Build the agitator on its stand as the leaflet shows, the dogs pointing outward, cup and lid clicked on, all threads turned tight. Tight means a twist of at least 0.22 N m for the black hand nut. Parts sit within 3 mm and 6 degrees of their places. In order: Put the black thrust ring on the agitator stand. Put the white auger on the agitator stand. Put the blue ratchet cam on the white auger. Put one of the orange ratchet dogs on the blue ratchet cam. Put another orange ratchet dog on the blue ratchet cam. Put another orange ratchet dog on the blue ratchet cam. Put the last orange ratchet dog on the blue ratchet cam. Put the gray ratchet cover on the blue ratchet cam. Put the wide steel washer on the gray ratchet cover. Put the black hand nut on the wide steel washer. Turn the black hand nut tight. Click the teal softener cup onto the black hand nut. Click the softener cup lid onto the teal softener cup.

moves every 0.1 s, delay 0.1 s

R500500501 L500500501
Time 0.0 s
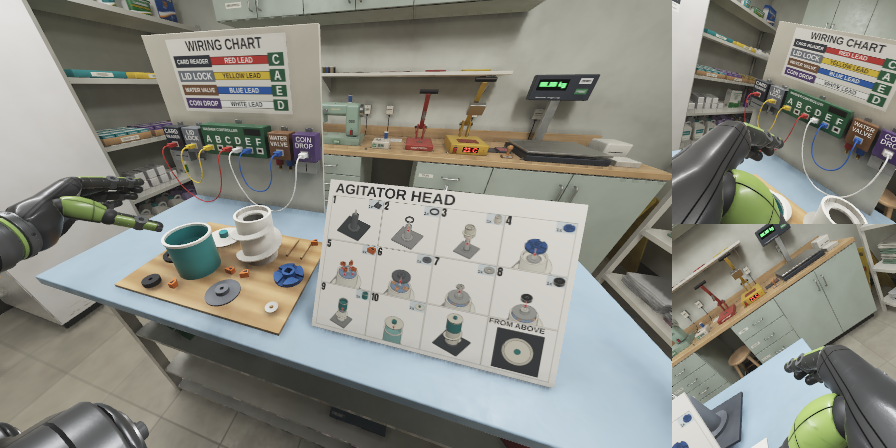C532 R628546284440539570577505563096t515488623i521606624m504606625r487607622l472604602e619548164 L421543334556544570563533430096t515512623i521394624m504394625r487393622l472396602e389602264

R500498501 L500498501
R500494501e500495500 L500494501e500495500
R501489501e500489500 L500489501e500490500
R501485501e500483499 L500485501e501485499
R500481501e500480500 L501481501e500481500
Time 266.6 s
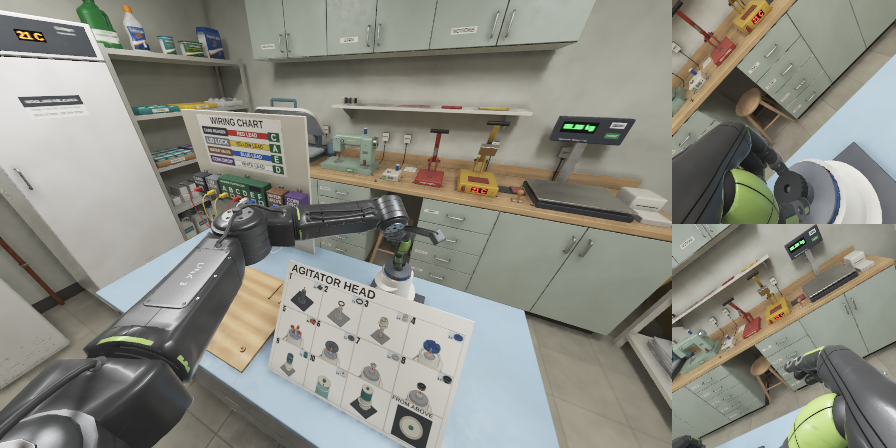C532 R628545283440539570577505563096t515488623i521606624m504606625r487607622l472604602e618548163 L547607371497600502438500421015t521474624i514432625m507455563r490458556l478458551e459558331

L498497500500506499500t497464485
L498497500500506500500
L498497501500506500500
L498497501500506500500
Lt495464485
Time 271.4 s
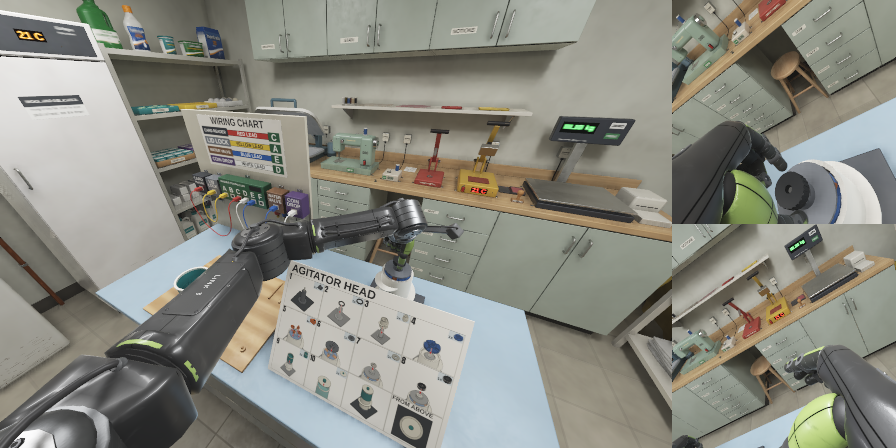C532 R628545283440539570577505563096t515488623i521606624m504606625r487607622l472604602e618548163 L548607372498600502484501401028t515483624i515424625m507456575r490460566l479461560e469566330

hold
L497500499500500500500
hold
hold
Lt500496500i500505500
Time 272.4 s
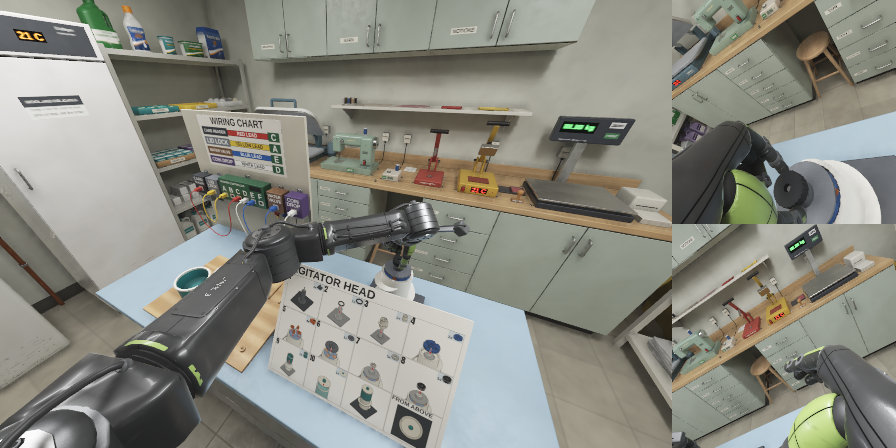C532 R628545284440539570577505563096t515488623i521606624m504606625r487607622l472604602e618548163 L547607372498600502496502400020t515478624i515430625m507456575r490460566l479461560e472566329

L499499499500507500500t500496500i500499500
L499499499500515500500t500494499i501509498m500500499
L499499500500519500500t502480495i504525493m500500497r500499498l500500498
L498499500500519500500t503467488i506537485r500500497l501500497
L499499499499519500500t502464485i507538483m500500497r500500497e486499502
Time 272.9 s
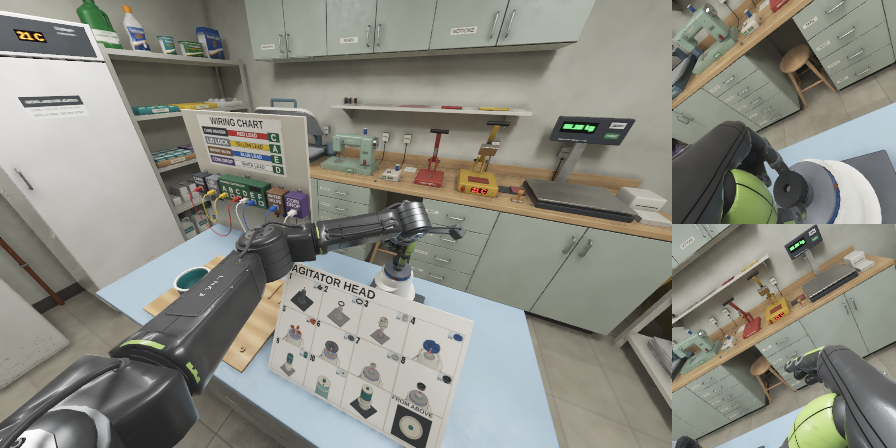C532 R628545284440539570577505563096t515488623i521606624m504606625r487607622l472604602e618548163 L548608372497600502475502403017t518476624i515432625m507456573r490460565l478461558e466567330

L499498499500519500500t500463484i506538482m500500497r500500497l501499497
L498498500500519500500t499464485m500500497r500500497
L498498500500519500500t497464485m500500497r500500497l500500498
L498498500500519500500m500500497r500500497l500500498
L498498500500518500500
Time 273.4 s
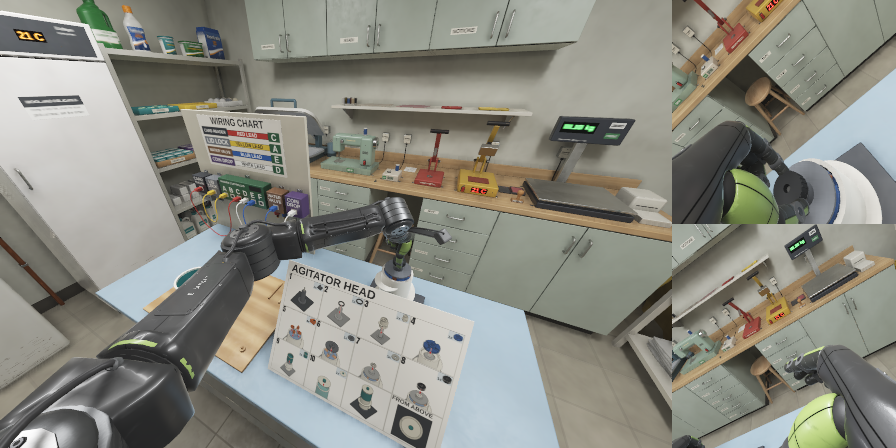C532 R628545283440539570577505563096t515488623i521606624m504606625r487607622l472604602e618548163 L548608371497600502446501416015t521475624i515432625m507456568r490460560l479460555e461567331

L498498500499514500500t496464485m500500497r500499497l500499498
L498498500499509500500
L498498500500507499500t495464485i507538482m500500497l500499498
L498498500500507499500m500499498r499499499
L498498500500507500500
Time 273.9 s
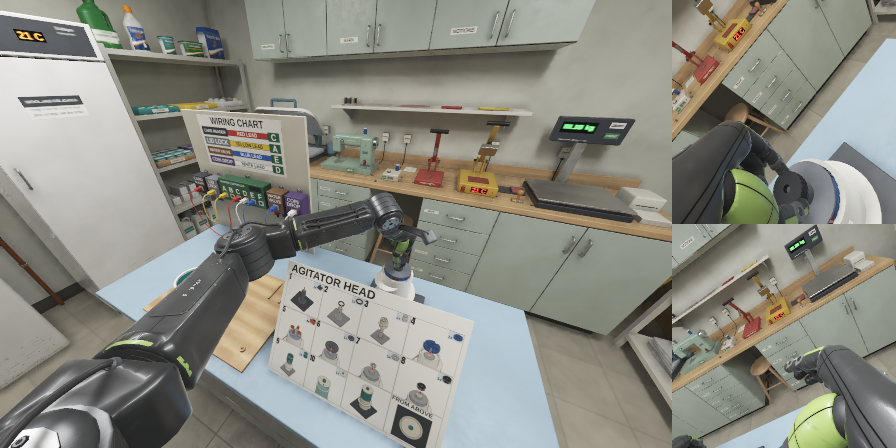C532 R628545284440539570577505563096t515488623i521606624m504606625r487607622l472604602e618548163 L548608371498600502429500430015t521475624i515432625m507456564r491459557l478459552e458568331

L498498500500506500500
L498498500500506500500t494464485r500498499
L498498501500507500500e499497500
L498499499500498500500
hold
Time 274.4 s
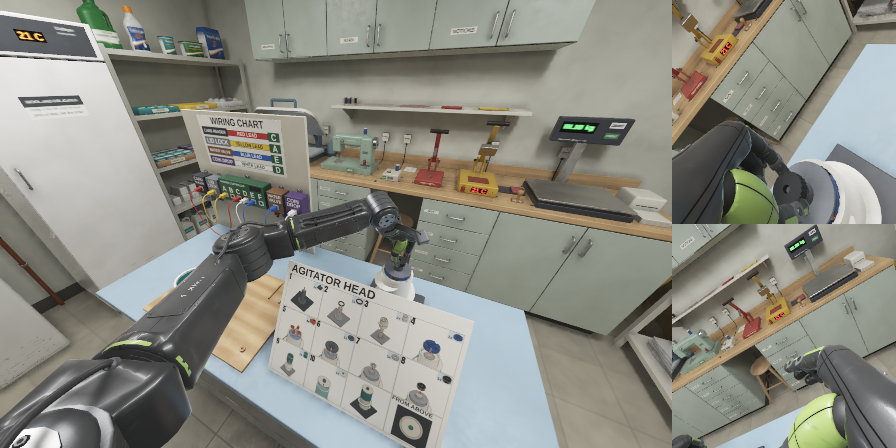C532 R628545284440539570577505563096t515488623i521606624m504606625r487607622l472604602e618548163 L548608371498600502421500438016t520475624i515432625m507455563r490457556l478458551e457567331

hold
L498499500500501500500t494464485i507539481
hold
L498499500500502500500
L498499500500505500500
L498499500500507500500
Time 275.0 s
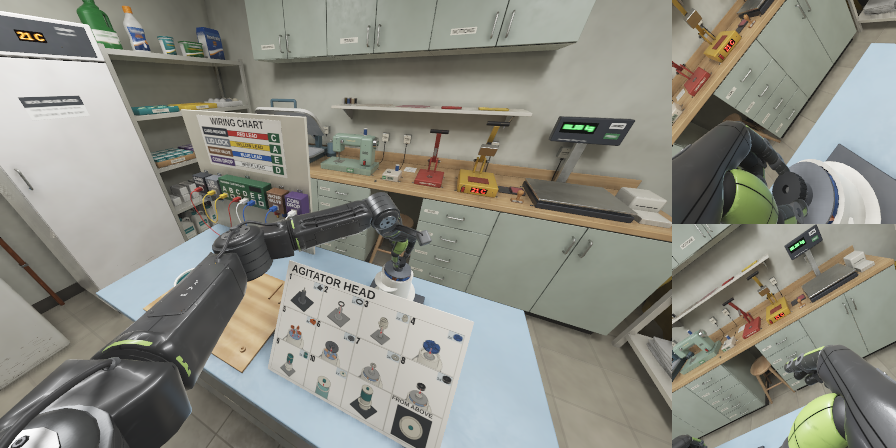C532 R628545284440539570577505563096t515488623i521606624m504606625r487607622l472604602e618548163 L548608371498600502424500436016t519474624i515432625m507455563r490457556l478458551e457567331

L498499501500509500500
L498498501500509500500
L498498501500509500500
L498499501500509500500t493464485
L498499501500510500500
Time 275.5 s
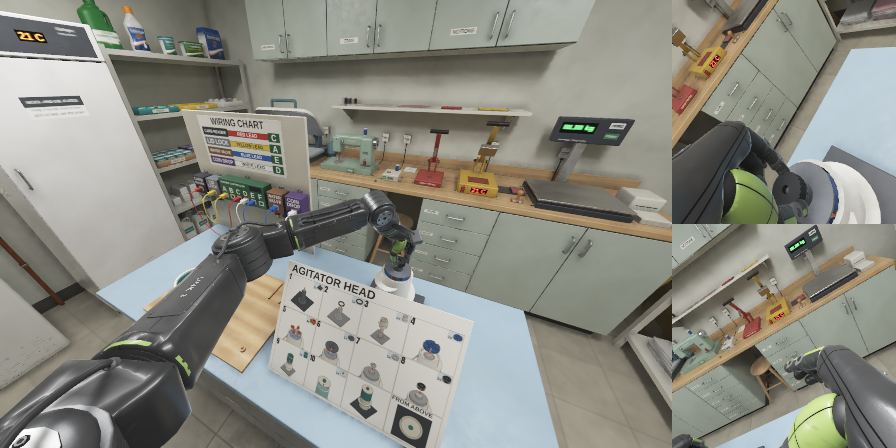C532 R628545284440539570577505563096t515488623i521606624m504606625r487607622l472604602e618548163 L548608371498600502415500447016t519475624i515432625m507455563r490457556l478458551e457568331

L498498501500509500500
L498498501500507500500
L498499501500505500500
L498499501500504500500
L498498501500504500500t492464484
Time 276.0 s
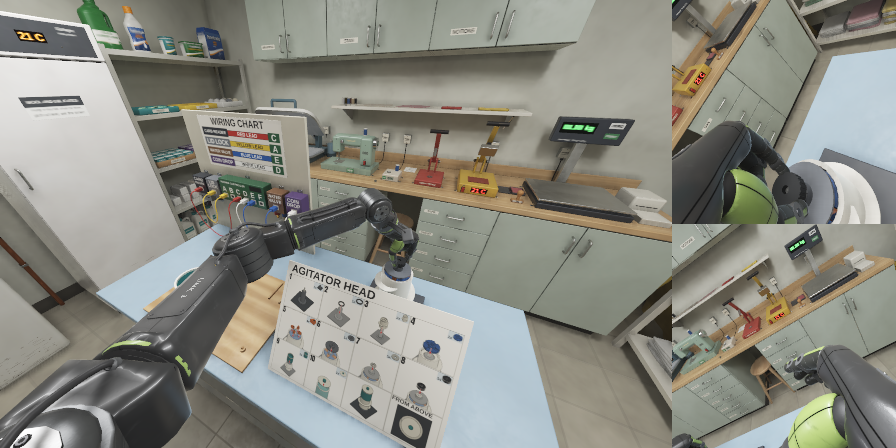C532 R628545284440539570577505563096t515488623i521606624m504606625r487607622l472604602e618548163 L548608371498600502410499457016t519475624i515432625m507455563r490457556l478458551e457569331

L498498501500504500500
hold
L498498501500502500500
hold
Lt491464484
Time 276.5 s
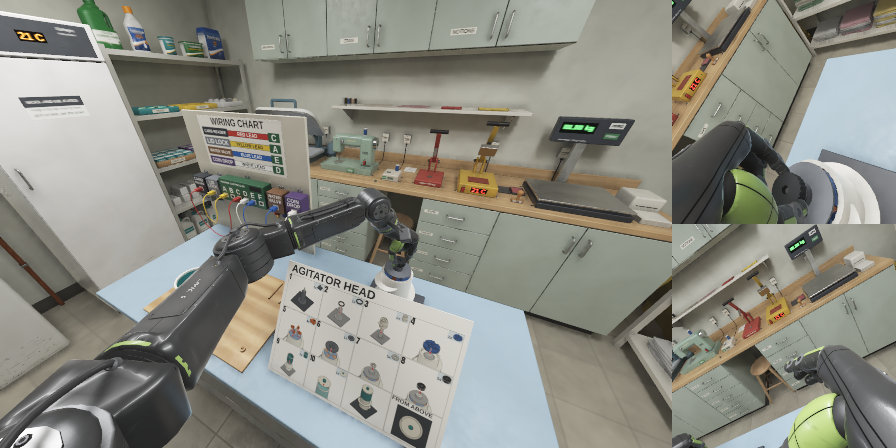C532 R628545284440539570577505563096t515488623i521606624m504606625r487607622l472604602e618548163 L548608371498600502408499461016t519475624i515432625m507455563r490457556l478458551e458569331

hold
L498499500500500500500
hold
hold
hold
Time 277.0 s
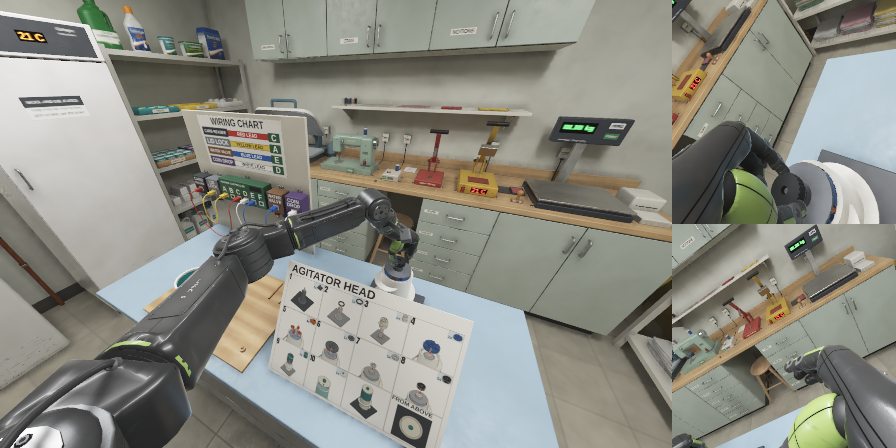C532 R628545284440539570577505563096t515488623i521606624m504606625r487607622l472604602e618548163 L548608371498600502408499460016t517475624i515432625m507455563r490457556l478458551e457569331

Lt497473491i505531488
L498499501t497490498i502511498
Lt500501500i500499500
Lt499503500i499497500
Lt498504500i499495500
Lt497508500i500491500m500501505r500502504l500500503
Lt497507500i500493500m500501506l500501503
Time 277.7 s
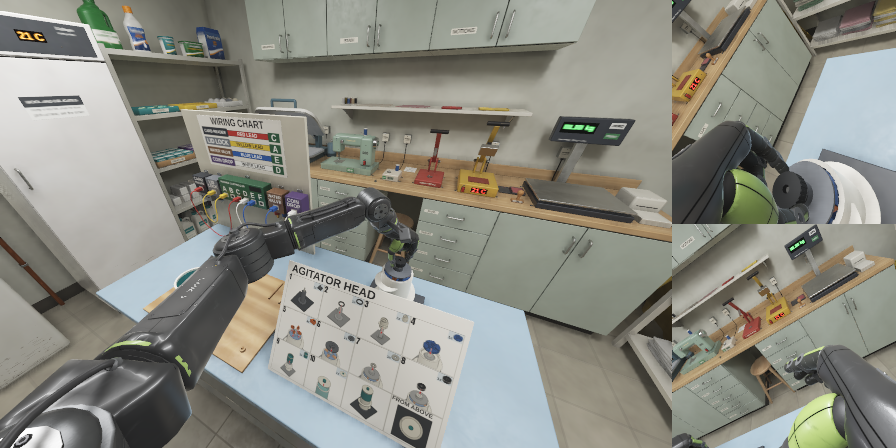C532 R628545284440539570577505563096t515488623i521606624m504606625r487607622l472604602e618548163 L548608371498600502408499461023t518479624i515428626m507455563r490457556l478458551e458569331

Lt498503500i500498500m499500506r500502507l501502506
Lm499500506r500500504l500501503
Lm500501505r500500504l500500503
Lt500499500l500500502
Lm500500502r500500502
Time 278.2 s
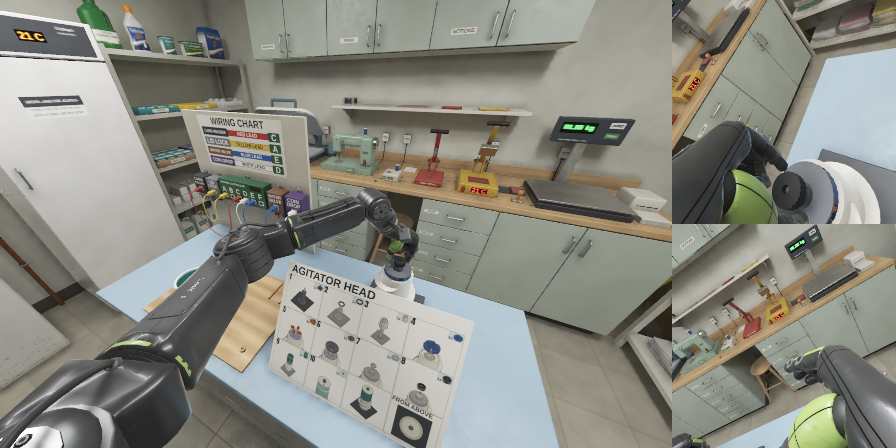C532 R628545283440539570577505563096t515488623i521606624m504606625r487607622l472604602e618548163 L548608371498600502408499461028t515484624i515424626m506457573r490459564l478460557e458569331

Lr500500502
L498497499l501500501
L496489500500501500500r500501501
L491481503500500500500l500501501
L475481508500494499500
L457486512499488499500t500505500i500494500
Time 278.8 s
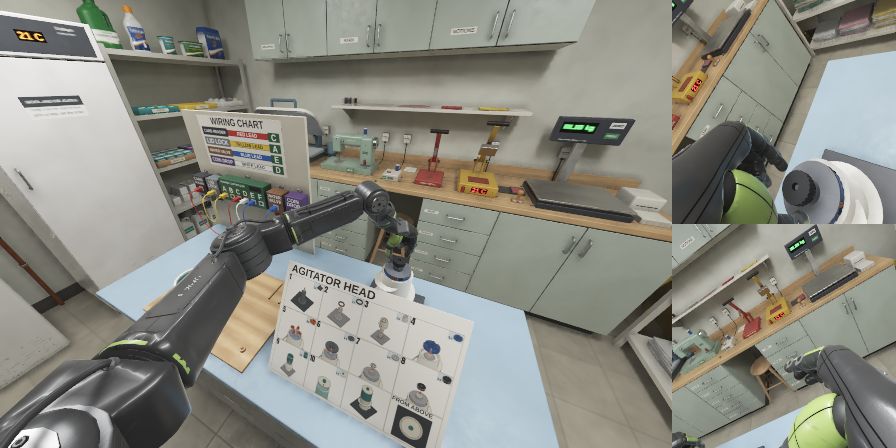C532 R628545283440539570577505563096t515488623i521606624m504606625r487607622l472604602e618548163 L543602372498600502409499459028t515483624i515424626m506456574r490460566l478461560e454566331

L443493515499485498500t500517500i500482500
L437499516498484498500t500525499i500476499e452501494
L435502516498483499500t500523498i501481498e453500491
L437501515498483498500i501488498e454497488
L437501514498483498500i500494499e456499485
